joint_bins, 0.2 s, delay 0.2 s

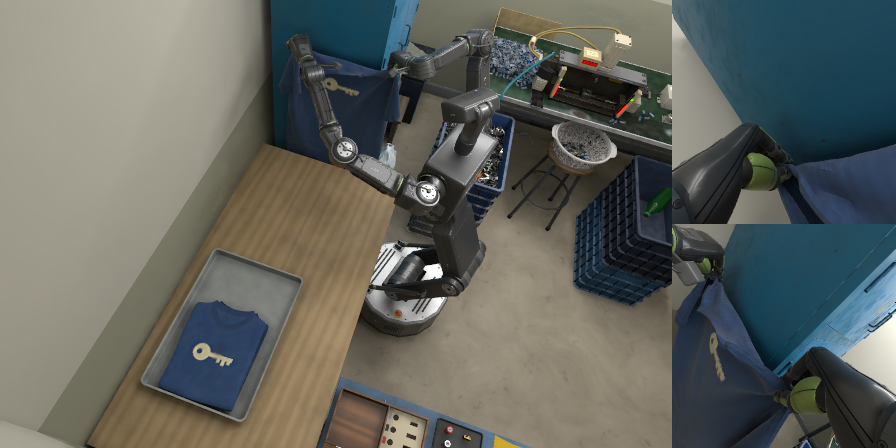R joints 153 20 -101 103 -85 107 -79, 404 -101 1370, 28 -18 -94, 79 -51 33, 0, tips 15 41 125, 22 53 126, 3 47 125, -12 47 121, -28 49 109. L joints 102 15 -71 48 88 -28 -4, 748 15 1372, 63 -44 -64, -52 38 -76, 0, tips 12 -43 124, 22 -49 125, 3 -52 126, -12 -47 122, -28 -48 109. Torso joints 469. Base. Camera -153 1213 2490, 25 -48 -84, -81 -58 9

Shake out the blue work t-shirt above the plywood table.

128 129 128 130 128 128 130 0 128 128 128 128 128 128 128 128 128 128 128 128 128 128 128 128 129 127 130 127 127 131 0 128 128 128 128 128 128 128 128 128 128 128 128 128 128 128 128 128 128 128
